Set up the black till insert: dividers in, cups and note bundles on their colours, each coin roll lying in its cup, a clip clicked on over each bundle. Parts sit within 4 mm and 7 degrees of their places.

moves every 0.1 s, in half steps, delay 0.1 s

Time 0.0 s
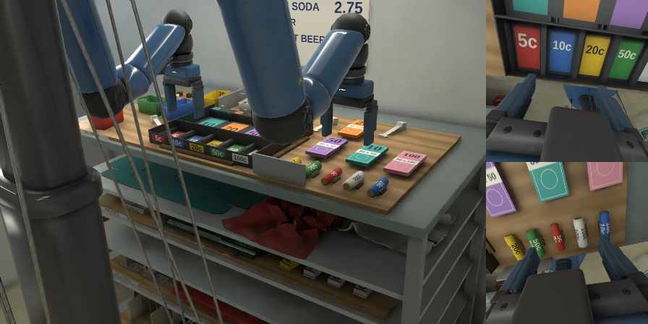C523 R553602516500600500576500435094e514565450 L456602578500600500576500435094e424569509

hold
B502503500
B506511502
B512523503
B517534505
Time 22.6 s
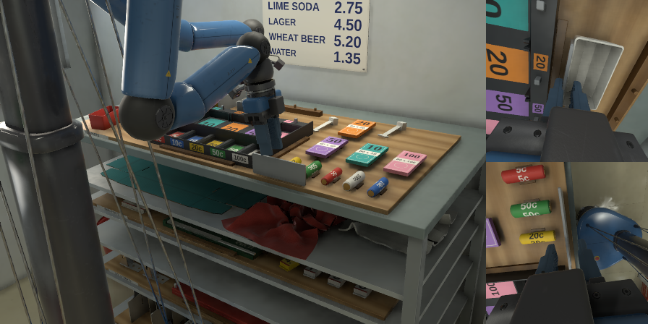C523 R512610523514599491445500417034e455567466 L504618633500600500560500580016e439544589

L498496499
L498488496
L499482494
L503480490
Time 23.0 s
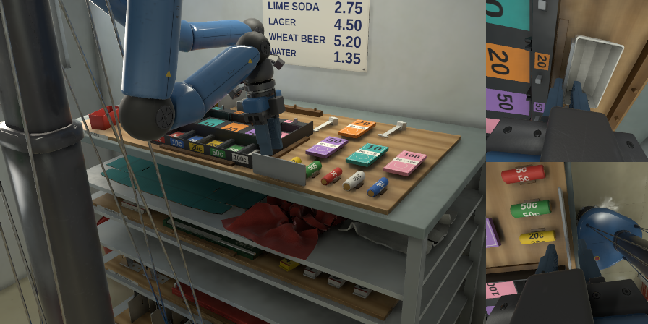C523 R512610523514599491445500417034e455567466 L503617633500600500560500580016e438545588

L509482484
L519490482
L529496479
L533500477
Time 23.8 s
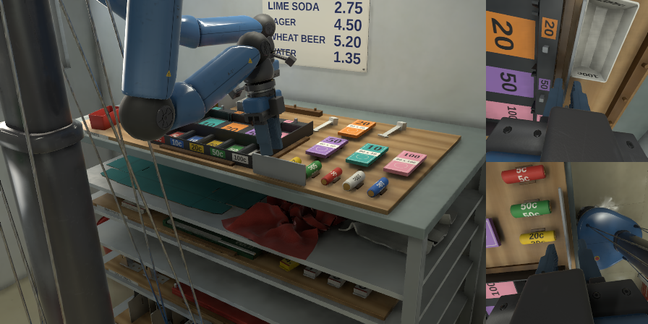C523 R512610523514599491445500417034e455567466 L512614626500600500560500580016e443542586

L498524499
L500514500
hold
hold
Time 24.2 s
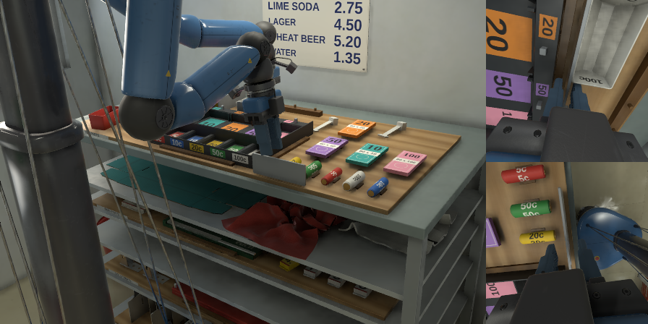C523 R512610523514599491445500417034e455567466 L512619626500600500560500580016e445540587

hold
L498500499500500500484
hold
hold
hold
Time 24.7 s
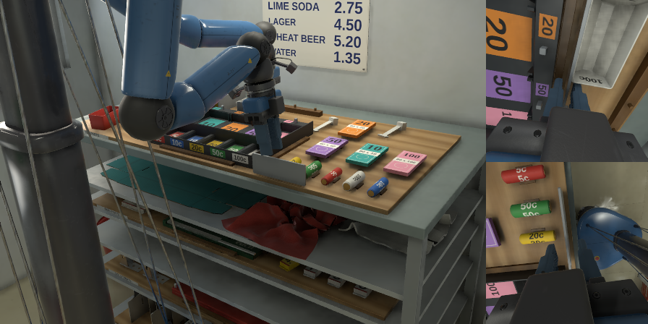C523 R512610523514599491445500417034e455567466 L512619625500600500560500580004e445540587

hold
hold
L500484500
L500456500
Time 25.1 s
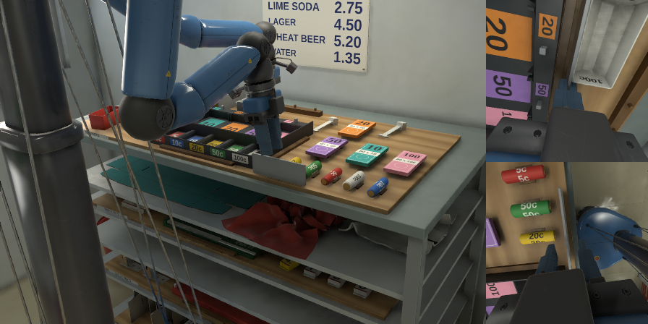C523 R512610523514599491445500417034e455567466 L512618625500600500560500580003e444541586

L496432495
L487420485
L483432479500510500500
L485464481499526502500
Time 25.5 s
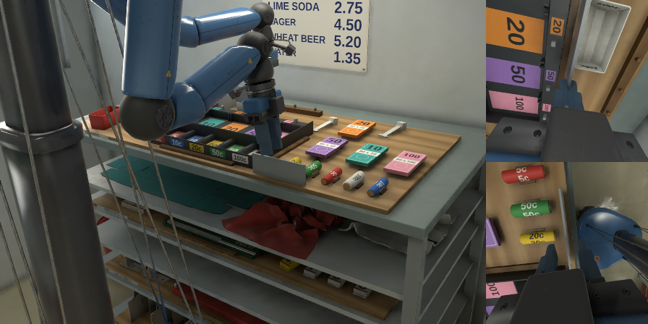C523 R512610523514599491445500417034e455567466 L510602623501600500562499579003e440546583

L486488482499534502500
L488494483500536500500
L486496482500536500500
L483498479500536500500
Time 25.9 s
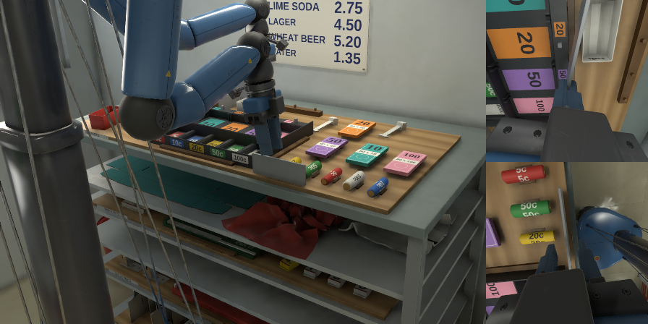C523 R512610523514599491445500417034e455567466 L507600620500600500579500562003e438549581

L478500476500536500500
L478498473500536500500
L479500474499536502500
L479500474499536502500
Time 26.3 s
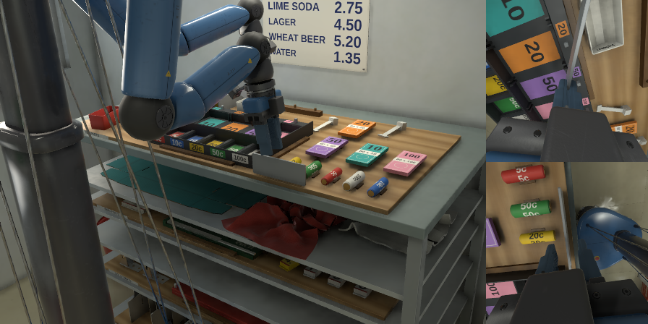C523 R512610523514599491445500417034e455567466 L502600614500600500594500535003e432554577

L479500474500536500500
L479502474500536500500
L479500474500534500500
L479498474500534500500
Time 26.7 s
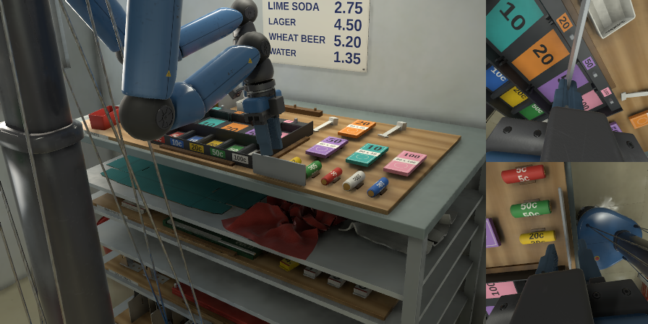C523 R512610523514599491445500417034e455567466 L498600608500600500600500508003e427558573

L478500473500536500500
L479500474500536500500
L479500474500534500500
L479500474500534500500
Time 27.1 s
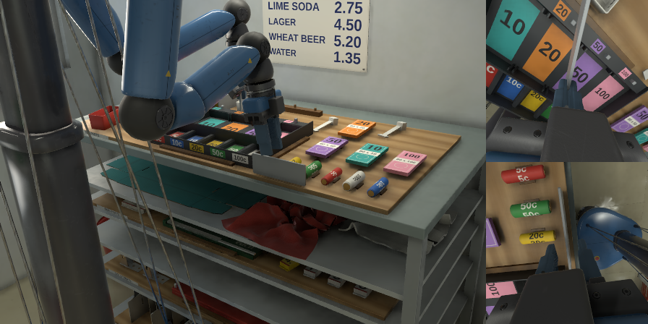C523 R512610523514599491445500417034e455567466 L493600602501600500598499481003e422561570

L479500474500536500500
L479500474500536503500
L481500475500536503500
L483500477500536500500
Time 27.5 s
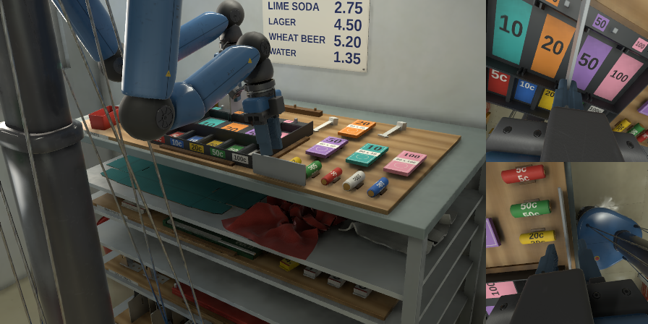C523 R512610523514599491445500417034e455567466 L489600597500600500591500458003e419563567

L485506481500530500500
L487516485500520500500
L491516488500510500500
hold
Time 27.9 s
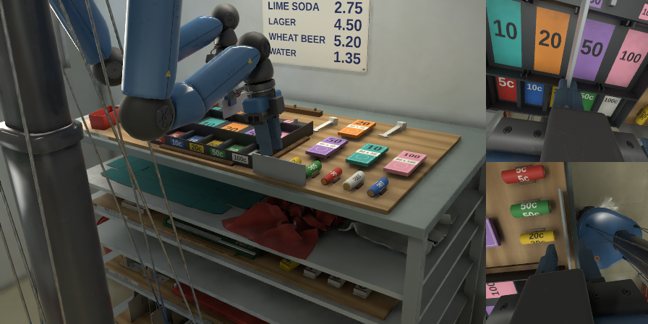C523 R512610523514599491445500417034e455567466 L486603593500600500580500441003e415565564

L500502500
hold
hold
L499516502
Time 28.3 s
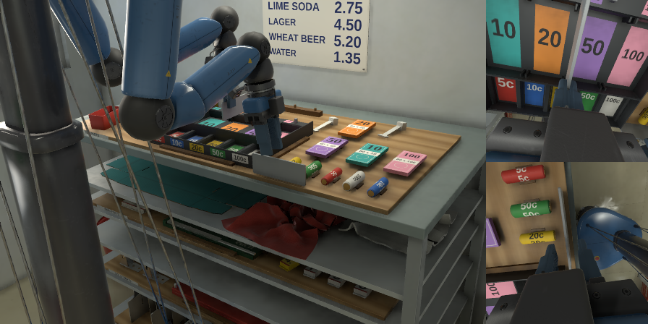C523 R512610523514599491445500417034e455567466 L486603593500600500580500440003e414565564

L499534502
L498538499
L500536500
L500536500
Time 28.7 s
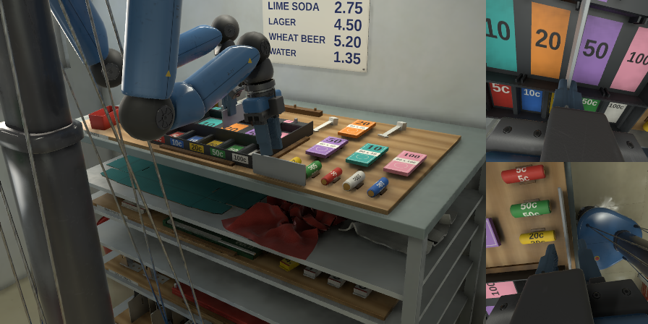C523 R512610523514599491445500417034e455567466 L486611593500600500580500440003e413566563

L498534499
L498528499
L500520500
L500510500
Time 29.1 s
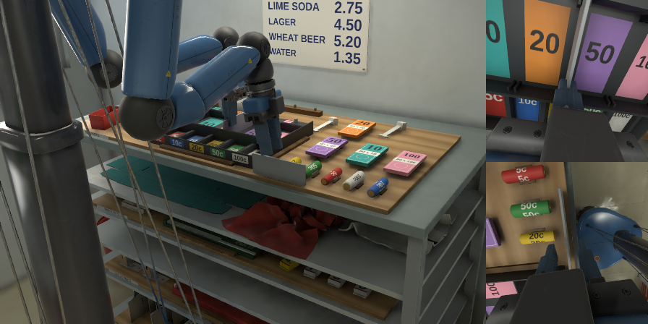C523 R512610523514599491445500417034e455567466 L486617593500600500580500440003e412566563

hold
hold
L500500500500500500517
hold
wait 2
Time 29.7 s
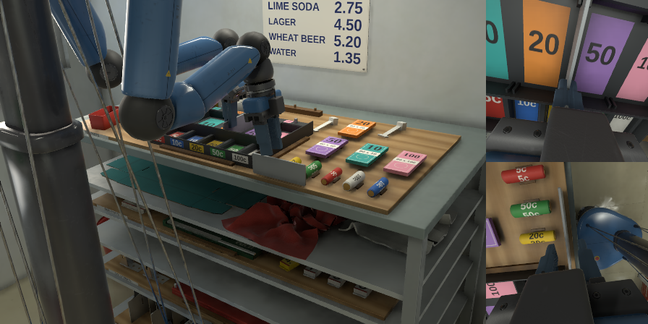C523 R512610523514599491445500417034e455567466 L486618593500600500580500440011e412566563

hold
hold
L499482502
L499452502
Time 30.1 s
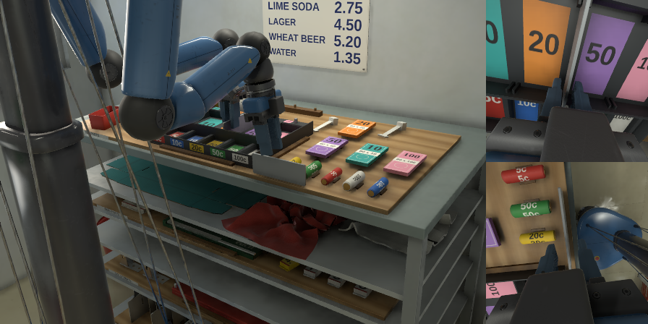C523 R512610523514599491445500417034e455567466 L486618593500600500580500440020e412566563

L500440523501500498500
L500448560502500497500
L499466590505498496493
L500488606505498496500
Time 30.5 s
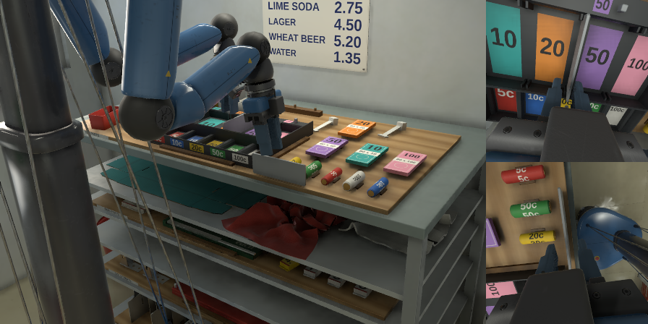C523 R512610522514599491445500417034e455567466 L485607599501600501580500440020e414565566

L499502610505500496500
L500504613505500496500
L501502611508498496500
L499502610508498496500
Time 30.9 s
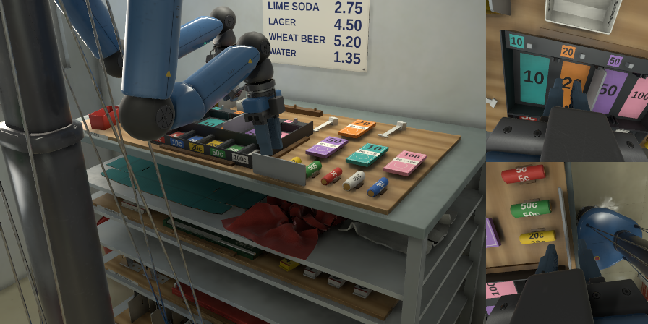C523 R512610523514599491445500417034e455567466 L486606623504600504581499441013e419562575

L499502610506500495500
L499502610506500495500
L499504610508498496500
L501504611508498496500
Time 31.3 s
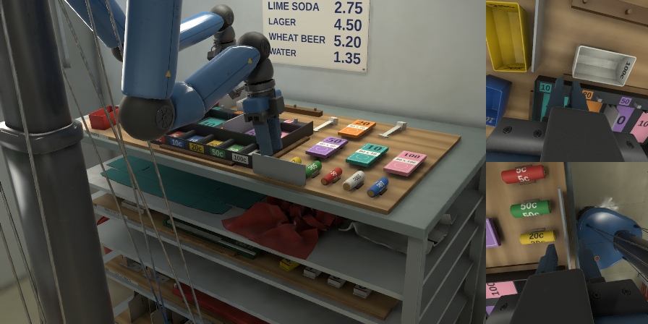C523 R512610523514599491445500417034e455567466 L485607651507599509581500442013e424553591

L502508597506500495500
L501518571505500496500
L500518543
L499508517
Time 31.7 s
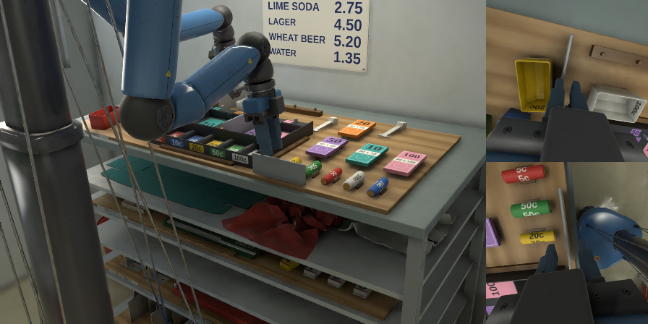C523 R512610523514599491445500417034e455567466 L485610670510599513581500442013e428544602

hold
L501500496501500498500
hold
hold
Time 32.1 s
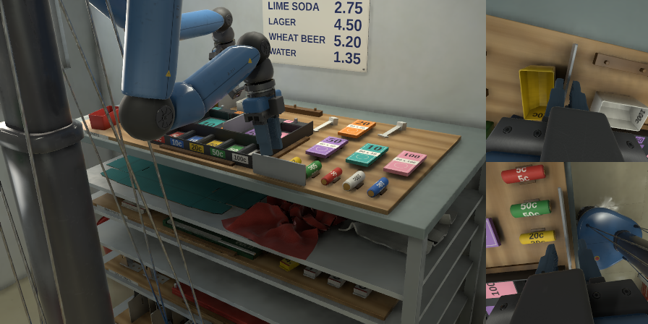C523 R512610523514599491445500417034e455567466 L485610671510599514581500442013e428544602

L505518506500502500500
L508534509500504500500
L507538508500504500500
L505534504
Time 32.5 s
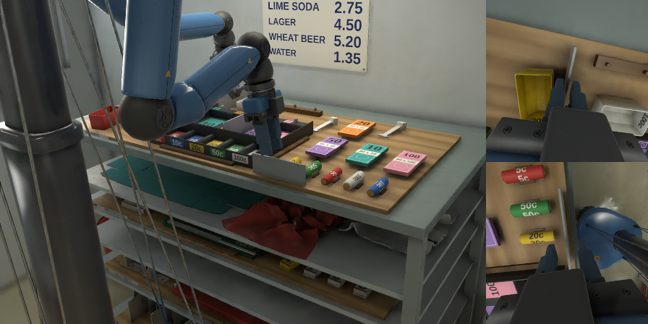C523 R512610523514599491445500417034e455567466 L486614671510599514581500441013e429541604

L502520501
hold
hold
L500498500500500500487
